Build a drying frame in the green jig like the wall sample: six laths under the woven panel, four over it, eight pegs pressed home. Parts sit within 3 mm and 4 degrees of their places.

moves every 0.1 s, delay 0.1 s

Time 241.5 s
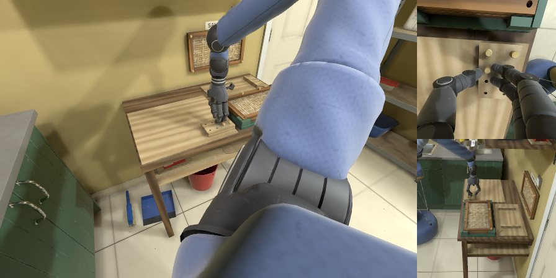C542 R511628436500600501543501410015t500480677i515518678m485518678e582475382 E437542

Rt500505500i500496500m500496500
Rt500505500i500495500m500495500
Rt500505500
Rt500500499i500501500m500495500
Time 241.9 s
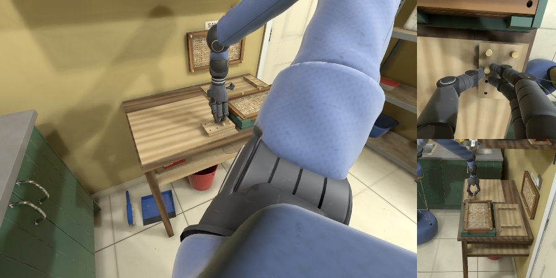C542 R511628436500600501543501410006t500485677i515515678m485513678e582475382 E437542

Rt500499499m500495500
Ri500500499m500495500
Rt500504499i500496499m500500499
Rt500507498i500494498m500499498
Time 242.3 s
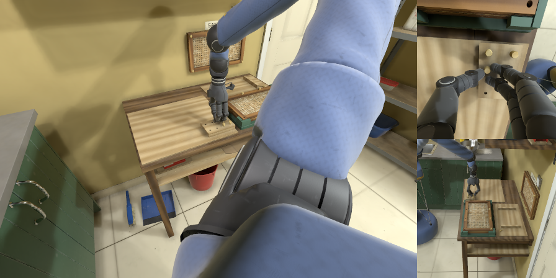C542 R511628436500600501543501410004t500485676i515516678m485508678e582475382 E437542

Rt500509497i500492498m500498498
hold
Ri500491497
hold
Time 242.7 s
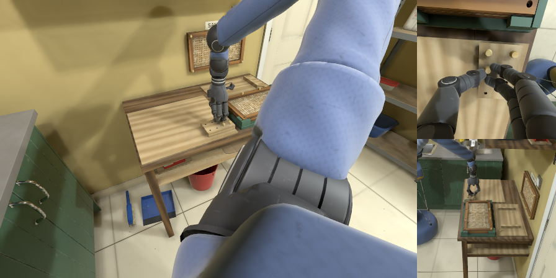C542 R511628436500600501543501410000t500488676i515516679m485506676e582475382 E437542

Rt500505498
hold
R500493498
R500486498
R500476499
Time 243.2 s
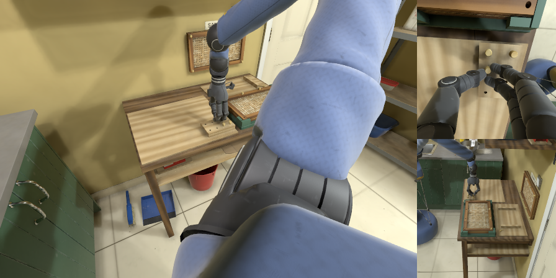C542 R511627436500600501543501410000t500488676i515516679m485506676e582474381 E437542

R501469500
R501466505
R503469513499500500500
R505478524498500499500
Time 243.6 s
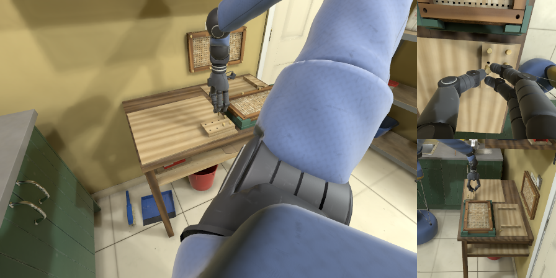C542 R511614438499600502543502410000t500488676i515516679m485506676e583468376 E437542

R507487534498500498500
R508493542499500498500
R509495545499500497500
R510496547499500497500e470508522
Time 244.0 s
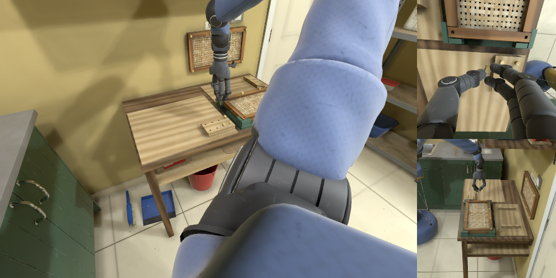C542 R515609454502600498543498410000t500488676i515516679m485506676e577467379 E437542

R509496546499500498500
R509498542499500498500
R508500537
R506504527
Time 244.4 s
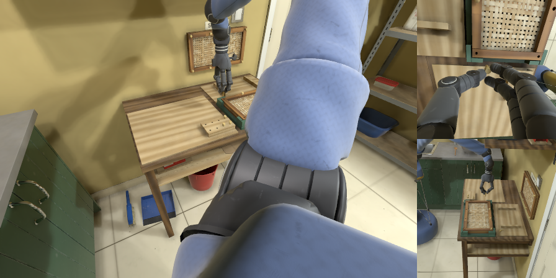C542 R519609473505600495543493410000t500488676i515516679m485506676e565470387 E437542

R504507517
R503508508
R501507502
R500504499
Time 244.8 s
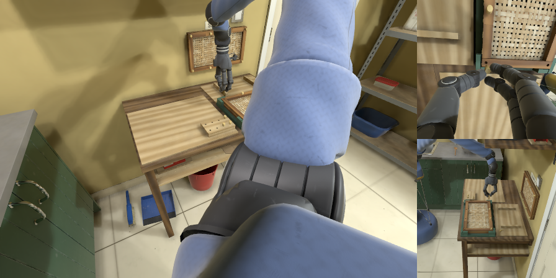C542 R520612480505600496543494410000t500488676i515516679m485506676e560475392 E437542

R500502498
hold
hold
Ri500490496
hold
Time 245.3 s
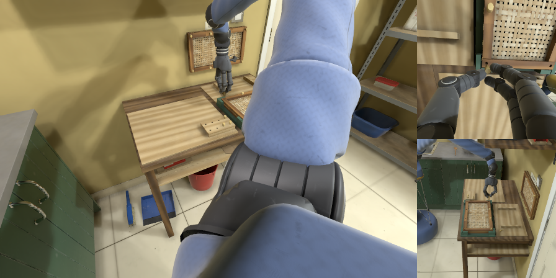C542 R520614480505600496543494410000t500488676i515516679m485506676e561476392 E437542

hold
R501500499500500499500
R501502499
R501504499
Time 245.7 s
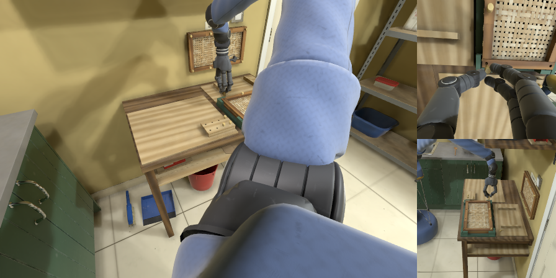C542 R520614481506600496543494410000t500488676i515516678m485506676e560476393 E437542

R501504499500500499500
R501504499
R500503499500500500500
R500503498
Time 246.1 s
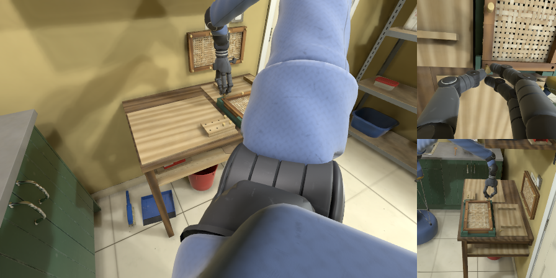C542 R521617481507600496543493410000t500488676i515516678m485506676e559477394 E437542

R500504498
R500505498
R500506499
R501505499
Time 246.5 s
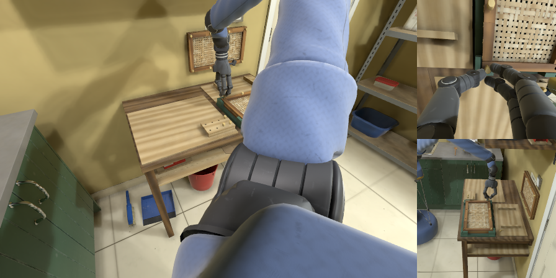C542 R520619481507600496543493410000t500488676i515516678m485506676e560478395 E437542

R501504499
R501503498
R500503498
hold
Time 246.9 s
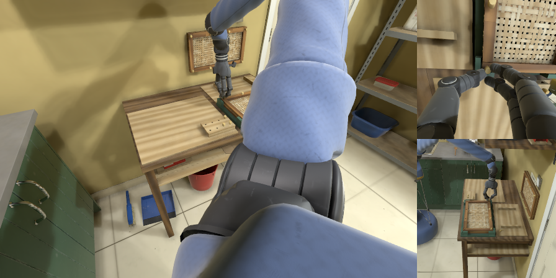C542 R521621481507600496543493410000t500488676i515516678m485506676e560480396 E437542

hold
hold
hold
Rt500502499i500495498
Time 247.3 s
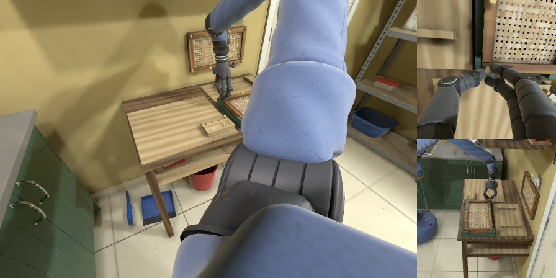C542 R520622481507600496543493410000t500488676i515516678m485506676e560480396 E437542

R501498499t500501500i500499500
Rt500499500i500501500m500502500
Rt500497500i500503500m500503500
Rt500496500i500504500m500505501
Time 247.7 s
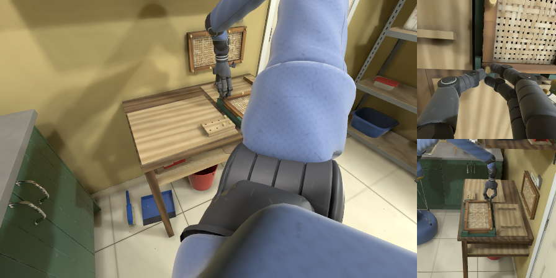C542 R521622481507600496543493410003t500487676i515517679m485507676e560480396 E437542

Rt500494500i500504500m500508501
Ri500502499m500508501
Ri500499499m500507501
Ri500498500
